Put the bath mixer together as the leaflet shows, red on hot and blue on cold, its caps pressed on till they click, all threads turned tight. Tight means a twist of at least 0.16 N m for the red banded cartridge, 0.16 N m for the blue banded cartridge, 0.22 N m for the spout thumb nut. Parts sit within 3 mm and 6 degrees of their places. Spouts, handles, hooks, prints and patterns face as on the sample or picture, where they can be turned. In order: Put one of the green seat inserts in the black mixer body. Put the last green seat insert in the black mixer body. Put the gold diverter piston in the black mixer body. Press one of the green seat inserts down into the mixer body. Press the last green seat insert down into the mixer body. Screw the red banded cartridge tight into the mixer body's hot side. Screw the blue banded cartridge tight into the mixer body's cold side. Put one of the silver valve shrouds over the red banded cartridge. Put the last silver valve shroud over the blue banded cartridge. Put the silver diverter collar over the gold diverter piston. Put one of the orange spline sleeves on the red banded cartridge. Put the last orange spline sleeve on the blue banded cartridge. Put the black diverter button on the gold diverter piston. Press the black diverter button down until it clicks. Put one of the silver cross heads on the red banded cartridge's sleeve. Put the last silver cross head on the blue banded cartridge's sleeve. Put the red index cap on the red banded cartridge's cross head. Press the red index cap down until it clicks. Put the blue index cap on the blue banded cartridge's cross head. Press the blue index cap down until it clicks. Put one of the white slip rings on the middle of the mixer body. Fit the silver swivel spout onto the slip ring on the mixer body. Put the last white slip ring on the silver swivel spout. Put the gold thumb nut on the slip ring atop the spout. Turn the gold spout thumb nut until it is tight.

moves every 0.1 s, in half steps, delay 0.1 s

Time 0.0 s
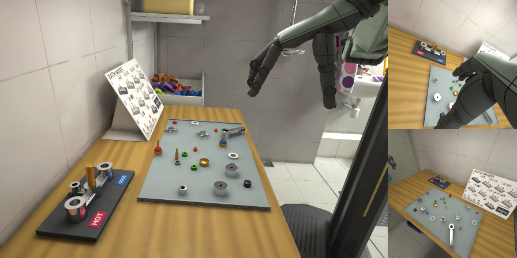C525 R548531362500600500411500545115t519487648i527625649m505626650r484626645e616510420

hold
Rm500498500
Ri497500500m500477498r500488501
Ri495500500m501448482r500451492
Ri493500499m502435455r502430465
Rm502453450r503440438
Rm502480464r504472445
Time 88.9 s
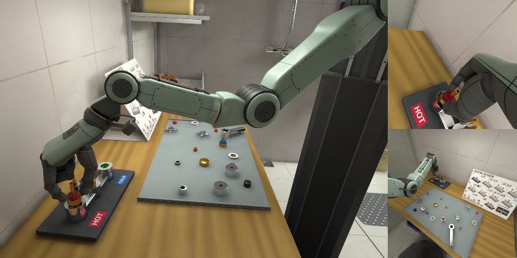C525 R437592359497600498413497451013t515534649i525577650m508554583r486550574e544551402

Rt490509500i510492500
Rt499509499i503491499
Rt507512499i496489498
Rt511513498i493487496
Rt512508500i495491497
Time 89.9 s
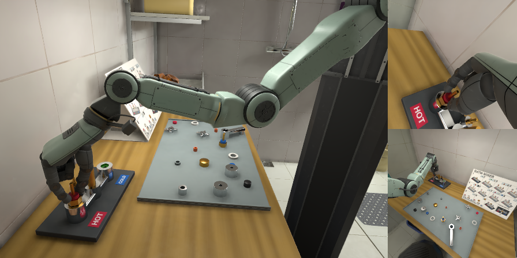C525 R437592359497600498413497451001t509542649i531569651m508554583r486550574e544551402

Rt513512496i495489495
Rt512513496i496488496
hold
Rt504499500i498501500
Rt502496499i499504499
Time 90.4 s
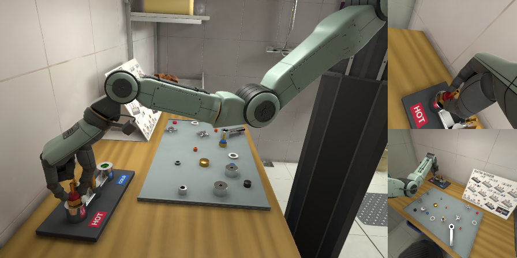C525 R437592359497600499413497451006t518538649i522573651m508554583r486550574e544550402

Rt501495499i500504499
Rt497497500i504503500
Rt490501500i509499500
Rt486506500i513495500
Rt487508500i512492500
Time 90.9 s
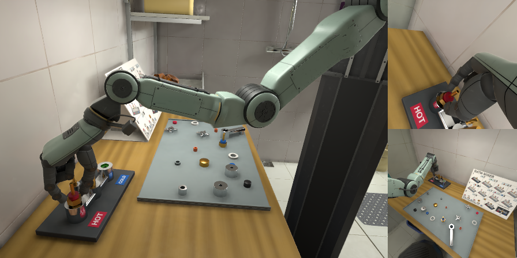C525 R437592359497600498413497451012t513534649i528577650m508554583r486550574e544551402

Rt494509500i505492500
Rt504511499i498489498
Rt510513498i493487496
Rt512508499i494490497
Ri495491497
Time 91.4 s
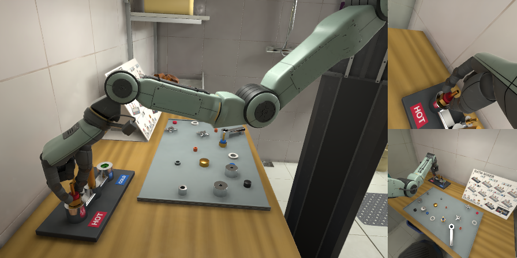C525 R437592359497600498413497451000t506545648i534567650m508554583r486550574e544551402

Rt512507499
Rt512508498i495491496
Rt513509498i494491496
Rt513510497i493490495
Rt513511496i494489495
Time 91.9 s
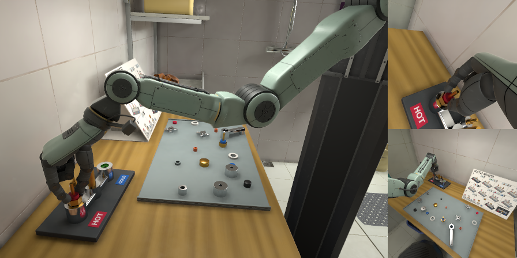C525 R437592359497600498413497451002t510541649i529570651m508554583r486550574e544551402

Rt513512496i496488495
Ri497487496
Rt504499500i497500500
Rt502497500i498503500
Rt501495500i500504500
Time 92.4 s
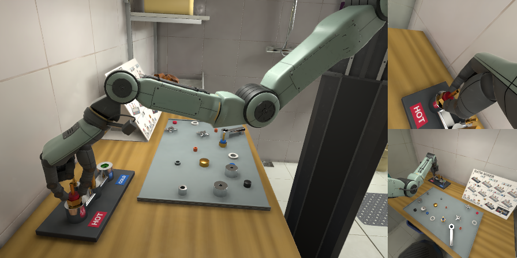C525 R437592359497600498413497451007t518538649i521574651m508554583r486550574e544550402

Rt499497499i502503499
Rt493499500i507501500
Rt487504500i512497500
Rt486508500i514493500
Rt491509500i509492500
